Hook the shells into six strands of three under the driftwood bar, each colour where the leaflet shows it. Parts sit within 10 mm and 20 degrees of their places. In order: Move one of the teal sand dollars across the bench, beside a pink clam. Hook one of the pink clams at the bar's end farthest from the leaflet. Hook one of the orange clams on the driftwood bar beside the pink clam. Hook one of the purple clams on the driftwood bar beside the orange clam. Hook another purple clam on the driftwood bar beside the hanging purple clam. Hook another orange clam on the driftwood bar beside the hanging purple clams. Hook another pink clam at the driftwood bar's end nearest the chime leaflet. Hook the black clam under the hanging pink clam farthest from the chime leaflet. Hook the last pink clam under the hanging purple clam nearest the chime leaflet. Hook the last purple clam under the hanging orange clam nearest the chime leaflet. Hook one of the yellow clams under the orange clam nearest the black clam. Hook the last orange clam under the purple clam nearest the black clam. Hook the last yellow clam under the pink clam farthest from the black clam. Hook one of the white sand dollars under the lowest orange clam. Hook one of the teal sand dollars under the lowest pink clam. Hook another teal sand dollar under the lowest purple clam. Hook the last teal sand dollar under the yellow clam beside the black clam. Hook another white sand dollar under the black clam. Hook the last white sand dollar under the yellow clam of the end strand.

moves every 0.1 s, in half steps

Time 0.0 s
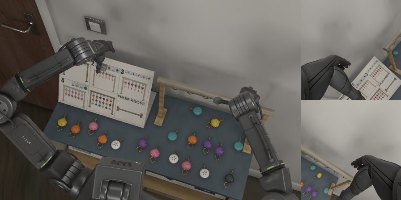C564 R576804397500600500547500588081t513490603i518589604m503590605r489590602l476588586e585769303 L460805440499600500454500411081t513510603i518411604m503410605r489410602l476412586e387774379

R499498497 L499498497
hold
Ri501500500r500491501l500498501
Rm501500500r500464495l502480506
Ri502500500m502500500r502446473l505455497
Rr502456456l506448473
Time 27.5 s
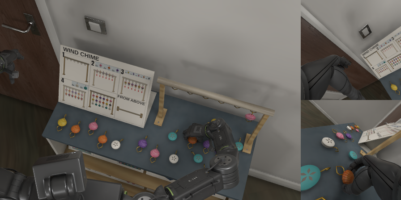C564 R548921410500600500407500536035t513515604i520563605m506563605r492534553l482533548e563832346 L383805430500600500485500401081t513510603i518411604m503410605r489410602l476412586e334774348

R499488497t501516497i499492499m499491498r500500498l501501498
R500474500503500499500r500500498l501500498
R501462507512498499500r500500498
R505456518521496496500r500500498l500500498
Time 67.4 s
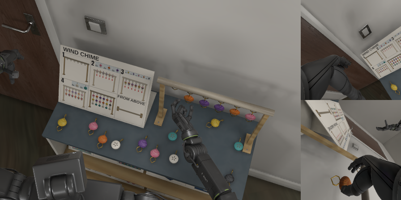C564 R533861423532506594410472533043t512511605i520567605m506567605r492534551l482533546e569845307 L383804430500600500485500401081t513510603i518411604m503410605r489410602l476412586e334774348

R409552499461498514500r500500503l501498503
R395558506457496514500r500500502
R391560509454496515500r500500502l501499502
R390562511450496513500
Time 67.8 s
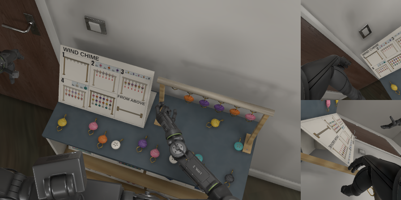C564 R517871424530530590412472539043t512511605i520567605m506567605r492534555l482532549e567848315 L383805430499600500485500401081t513510603i518411604m503410605r489410602l476412586e334774349

R390562511450496513500
R389558510450496513500l500501501
R389556510450496513500
R387554509452496514500
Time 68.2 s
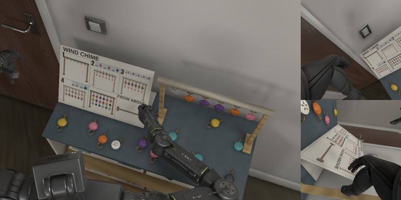C564 R498882426526556579413477545043t512511605i520567605m506567605r492534555l482533550e563851330 L383805430499600500485500401081t513510603i518411604m503410605r489410602l476412586e334774348

R385552508452496514500e449520602
R385550508452498514500e442518601
R385548508452498514500
R384546506453498517500
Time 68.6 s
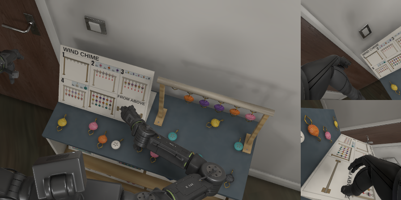C564 R479891427520577561414483549043t512511605i520567605m506567605r492534555l482533550e554855346 L383805430499600500485500401081t513510603i518411604m503410605r489410602l476412586e334774348

R384546506453498517500
R383544503453498517500
R384544501454498515500
R383542499454498515500
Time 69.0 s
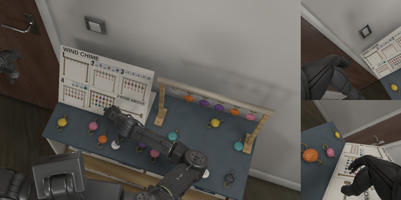C564 R460900427512591538415490552043t512511605i520567605m506567605r492534555l482533550e540859359 L383805430499600500485500401081t513510603i518411604m503410605r489410602l476412586e334774348

R385544498454498515500
R388544496454498515500
R398546494456498516500
R419544495460498515500
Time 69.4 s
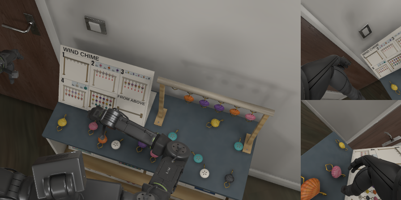C564 R441908426505599513415497553043t512511605i520567605m506567605r492534555l482533550e524861368 L383805430500600500485500401081t513510603i518411604m503410605r489410602l476412586e334774348

R445540495466500513500
R471526496476500509500
R488514497
hold
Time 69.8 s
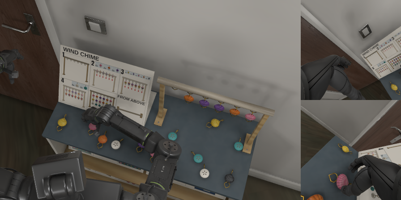C564 R436913425500600500415500553043t512511605i520567605m506567605r492534555l482533550e516862371 L383805430500600500485500401081t513510603i518411604m503410605r489410602l476412586e334774348

hold
hold
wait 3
R505500498
hold
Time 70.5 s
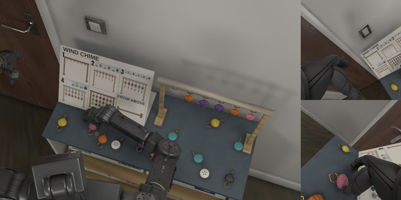C564 R436913425500600500415500553043t512511605i520567605m506567605r492534555l482533550e516862371 L383805430500600500485500401081t513510603i518411604m503410605r489410602l476412586e334774348

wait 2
R501498498
hold
R501500498t500498500i500503500m500503500
R501510498t500497500i500504500
R502522496501500498500e496502500
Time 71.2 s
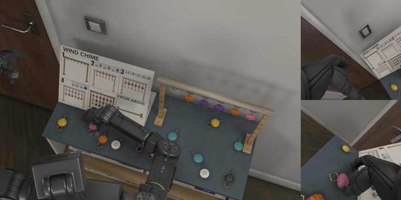C564 R436914425500600500415500553048t512509605i520570605m506570605r492534555l482533550e516862371 L383805430500600500485500401081t513510603i518411604m503410605r489410602l476412586e334774348

R503532497
R503534499
R501526498
hold
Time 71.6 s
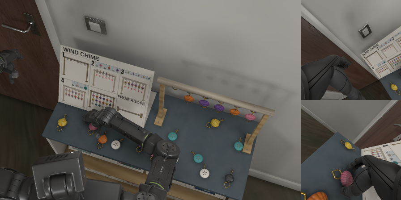C564 R436919426501600500415501553049t512508605i520571605m506570605r492534555l482533550e515863370 L383805430500600500485500401081t513510603i518411604m503410605r489410602l476412586e334774348

hold
hold
hold
R503504497t501503500i500497500m500497500
R503508497501500503500t501508500i500492500m500492500
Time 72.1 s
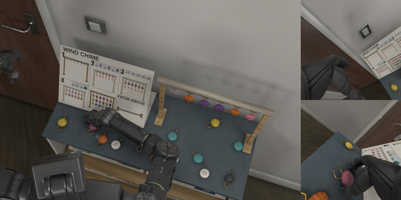C564 R436920425501600500415500553047t512510605i520569605m506569605r492534555l482533550e515864370 L383805430500600500485500401081t513510603i518411604m503410605r489410602l476412586e334774348

R503508497t500512500i500488500m500488500
Rt500511500i500488500m500488500
R501502498t500502500i499500500m500500499
Rt501508498i499499499m500499498r500500499l500500499
